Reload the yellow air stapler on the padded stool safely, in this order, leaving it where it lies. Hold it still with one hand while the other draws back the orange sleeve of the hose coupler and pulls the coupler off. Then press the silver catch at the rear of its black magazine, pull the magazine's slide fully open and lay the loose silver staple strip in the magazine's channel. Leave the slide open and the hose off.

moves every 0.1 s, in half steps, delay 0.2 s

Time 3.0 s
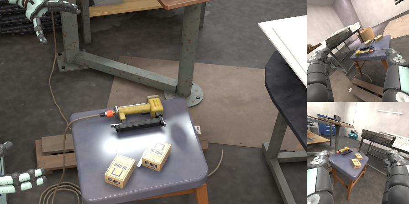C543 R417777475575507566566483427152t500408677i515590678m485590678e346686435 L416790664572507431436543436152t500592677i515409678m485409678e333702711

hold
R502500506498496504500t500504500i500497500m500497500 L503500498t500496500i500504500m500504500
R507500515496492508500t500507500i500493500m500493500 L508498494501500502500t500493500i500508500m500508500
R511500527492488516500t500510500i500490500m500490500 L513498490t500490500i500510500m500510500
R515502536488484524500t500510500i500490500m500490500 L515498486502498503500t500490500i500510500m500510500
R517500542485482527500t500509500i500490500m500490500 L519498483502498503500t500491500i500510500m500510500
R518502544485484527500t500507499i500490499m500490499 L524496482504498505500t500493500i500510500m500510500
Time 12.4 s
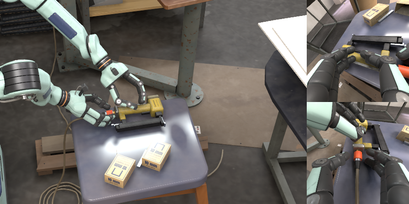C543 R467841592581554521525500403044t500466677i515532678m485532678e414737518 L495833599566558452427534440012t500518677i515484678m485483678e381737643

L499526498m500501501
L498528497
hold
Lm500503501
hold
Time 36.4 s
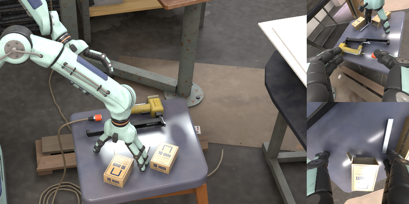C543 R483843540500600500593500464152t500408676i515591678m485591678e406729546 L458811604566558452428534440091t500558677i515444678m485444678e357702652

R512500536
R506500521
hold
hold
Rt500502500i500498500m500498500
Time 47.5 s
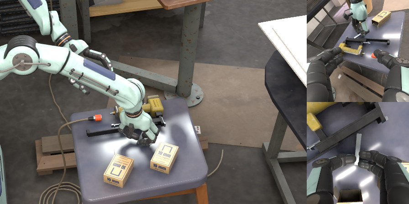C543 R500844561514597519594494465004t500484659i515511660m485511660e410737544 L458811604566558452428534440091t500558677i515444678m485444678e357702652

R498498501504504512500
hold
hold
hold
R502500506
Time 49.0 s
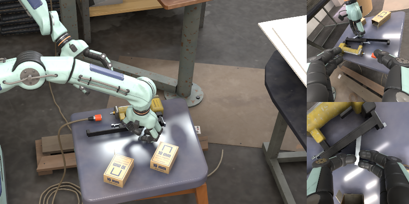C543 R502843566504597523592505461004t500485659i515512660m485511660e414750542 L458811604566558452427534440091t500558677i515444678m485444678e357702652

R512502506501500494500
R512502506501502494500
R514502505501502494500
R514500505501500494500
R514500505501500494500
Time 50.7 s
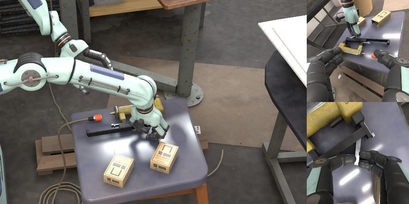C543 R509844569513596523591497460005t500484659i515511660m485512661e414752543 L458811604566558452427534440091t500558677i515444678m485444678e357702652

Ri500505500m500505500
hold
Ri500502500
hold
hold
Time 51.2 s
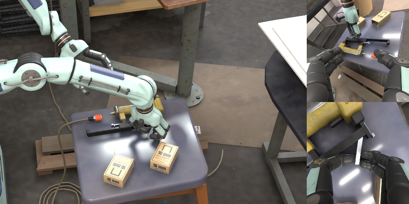C543 R509844569513596523591497460013t500481659i515516660m485517661e414752543 L458811604566558452427534440091t500558677i515444678m485444678e357702652

Rt500501500
hold
hold
R500486500t500499500
R500472500t500496500i500504500m500504500
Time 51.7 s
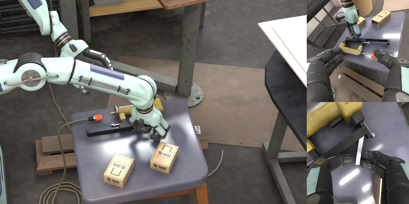C543 R509844569513596523591497460013t500482659i515517660m485517661e414752543 L458811604566558452428534440091t500558677i515444678m485444678e357702652

R498466501t500492500i500508500m500507500
R498470501502500499500t500490501i500510500m500510500
R497478502509506498500t500489502i500511500m500511500
R496486501518514497500t500489501i500511500m500512500
R496490501524518495500t500489505i500512506m500512506
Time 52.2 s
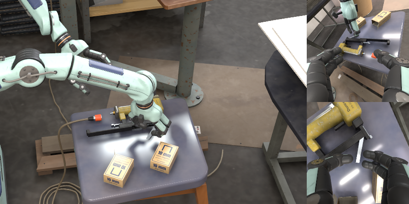C543 R508837569514596524591497460027t500475659i515524660m485523661e413747543 L458811604566558452427534440091t500558677i515444678m485444678e357702652

R494488502526520495500t500489510i500512511m500510509
R492486503528522494500t500490513i500508512m500511514
R492488503528522494500t500493511i500507511m500505510
R492488503528522494500i500505507e490460457
R494490502530522493500t500498503i500503504m500502503e492468453
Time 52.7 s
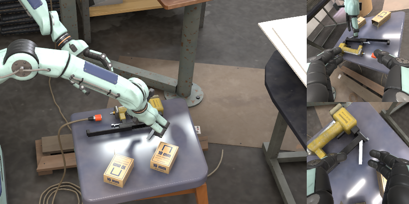C543 R507834570523589540583503445062t500457669i515542671m485542670e411734536 L458811604566558452427534440091t500558677i515444678m485444678e358702652

R494490505530520493500m500502502e495476444
R494496502528520494500m500502502
R496504501527516492500t500501500
R496514501523510490500t500499500
R497522500520504490500
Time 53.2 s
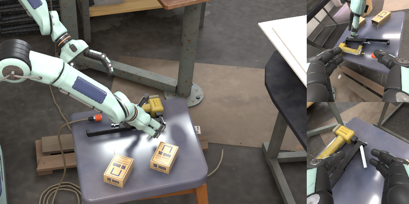C543 R506831572538574555571514431072t500452677i515547678m485546678e409726523 L458811604566558452427534440091t500558677i515444678m485444678e357702652

R499524498517502492500t500499500
R502524496515502493500
R500520497514502495500
R500514497509500496500
R500504500503500498500
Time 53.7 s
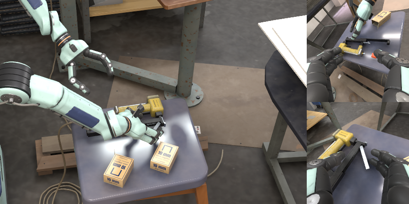C543 R506836572547561564569521430072t500452677i515547678m485547678e411734506 L458811604566558452427534440091t500558677i515444678m485444678e357702652

hold
hold
hold
R505498506500494500500
R507498515501490502500
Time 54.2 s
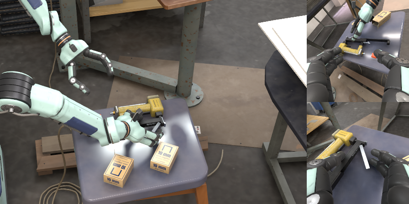C543 R506838572548558566569522431072t500452677i515547678m485547678e412737502 L458811604566558452428534440091t500558677i515444678m485444678e357702652

R506500518501488502500
R505500516500488500500
R503500513500490500500
R498500514500492500500
R494500509500494500500
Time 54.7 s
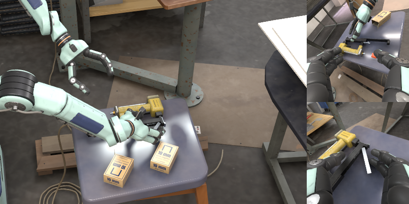C543 R507838575542558570574523437072t500452677i515547678m485547678e414739507 L458811604566558452428534440091t500558677i515444678m485444678e357702652

R493500508500494500500
R492500506500494500500
R490498507500494500500
R490498507500494500500
R493500508
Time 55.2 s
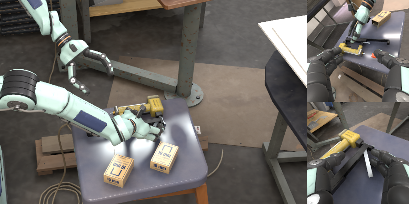C543 R506838578537558573578523442072t500452677i515547678m485547678e414741509 L458811604566558452427534440091t500558677i515444678m485444678e357702652

R496500505
hold
hold
hold
R496500491
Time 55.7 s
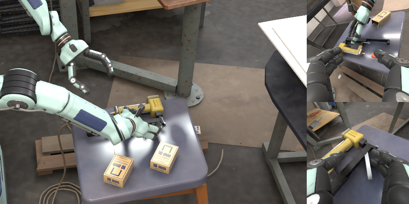C543 R504838579535558574580523444072t500452677i515547678m485547678e414740509 L458811604566558452428534440091t500558677i515444678m485444678e357702652

R493500480502500499500
R490500477
R489500478
R490500487
R492500493
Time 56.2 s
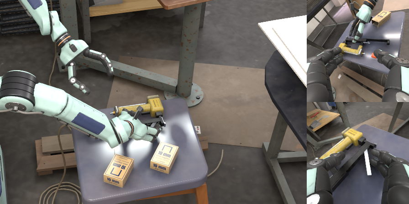C543 R503838576536557574580523444072t500452677i515547678m485547678e413740506 L458811604566558452427534440091t500558677i515444678m485444678e357702652

R495500504
R498498511
R501500514
R503500513
R503500513
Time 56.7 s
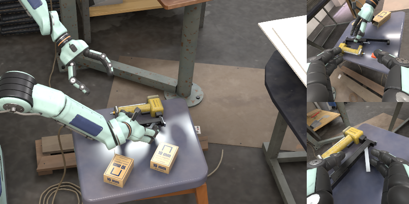C543 R501838575536557574580523444072t500452677i515547678m485547678e413739505 L458811604566558452427534440091t500558677i515444678m485444678e357702652

R503500513
R502500509
hold
hold
R504498505500498497500
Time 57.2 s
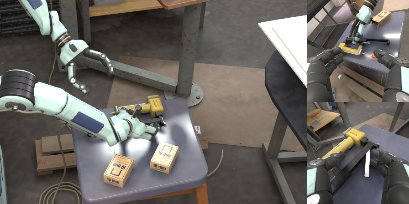C543 R502838579536557574580523444072t500452677i515547678m485547678e413739507 L458811604566558452428534440091t500558677i515444678m485444678e357702652

R504498509504498495500
R500498510508498491500
R495498506513498490500
R492496503511498492500
R492496503510500493500
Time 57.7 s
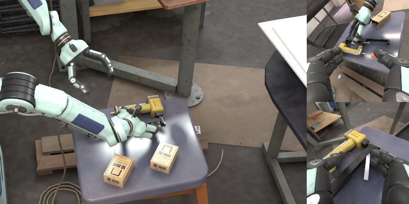C543 R502837580537553576581521446072t500452677i515547678m485547678e414741505 L458811604566558452428534440091t500558677i515444678m485444678e357702652

R489496506508500497500
R488498504
R489496506
R488498507
R488500504
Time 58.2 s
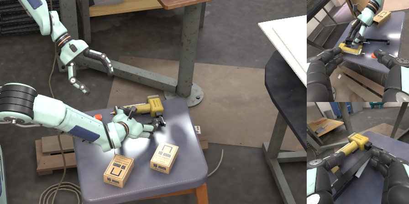C543 R500836582539546580583521448072t500452677i515547678m485547678e413744499 L458811604566558452427534440091t500558677i515444678m485444678e357702652

R486500501
R484500499
R486500498m500496499
R486500498
R486500498m500495499
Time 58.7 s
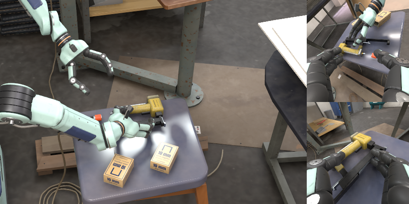C543 R497836582539546580583521448074t500452677i515547678m485549678e413742497 L458811604566558452427534440091t500558677i515444678m485444678e358702652

R486500498m500495500
R486500498
R486500498m500494500
R486500498
Rm500494500
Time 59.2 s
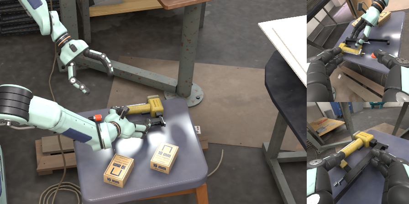C543 R493836581539546580582521448073t500452677i515547678m485548678e411741494 L458811604566558452427534440091t500558677i515444678m485444678e357702652

Rm500494500
Rm500494500
Rm500493500
Rt500498500i500502500m500495500
R501500494t500495500i500505500m500499500
R502496486t500491500i500509500m500504500
R503488480499498498500t500489500i500511500m500511500
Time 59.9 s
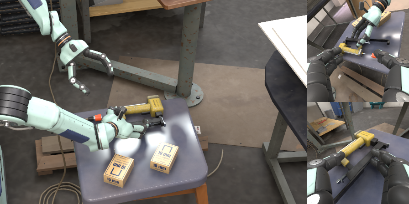C543 R491836580539546580583521448074t500451677i515547678m485548678e411740493 L458811604566558452428534440091t500558677i515444678m485444678e357702652

R503480478t500489500i500512500m500515500
R499466476498496497500t500489500i500511500m500514500
R495454474495492496500t500493500
R491446472495490496500m500505500
R487448470495492496500
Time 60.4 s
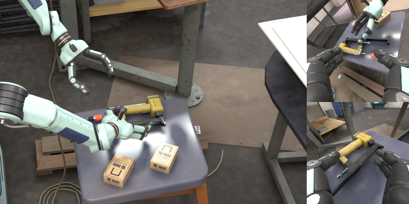C543 R491830575538546580584519450105t500435677i515563678m485562678e409736491 L458811604566558452427534440091t500558677i515444678m485444678e357702652

R475448464492492496500
R464444459491488494500
R459442456492488493500
R459448456494488495500
R465458464495490496500
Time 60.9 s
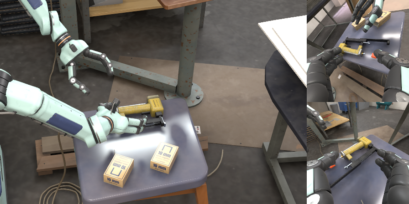C543 R485815565533550580589511456109t500433677i515565678m485565678e401722489 L458811604566558452427534440091t500558677i515444678m485444678e358702652

R473470475496492498500
R485484487497496500500
hold
hold
hold
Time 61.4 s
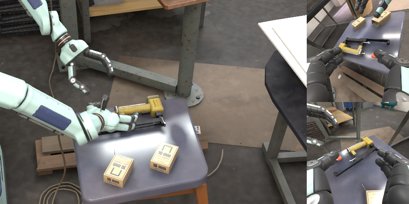C543 R478807558530553580592507461109t500433677i515565678m485565678e393711485 L458811604566558452427534440091t500558677i515444678m485444678e358702652

hold
hold
hold
hold
hold
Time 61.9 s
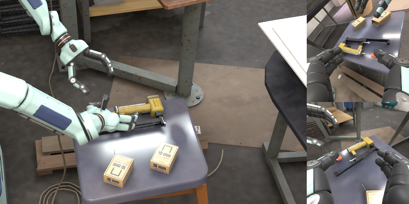C543 R478807558530553580592507461109t500433677i515565678m485565678e393711485 L458811604566558452428534440091t500558677i515444678m485444678e357702652

hold
hold
hold
hold
hold
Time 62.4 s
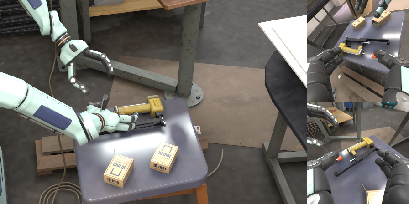C543 R478807558530553580592507461109t500433677i515565678m485565678e393711485 L458811604566558452428534440091t500558677i515444678m485444678e357702652

done
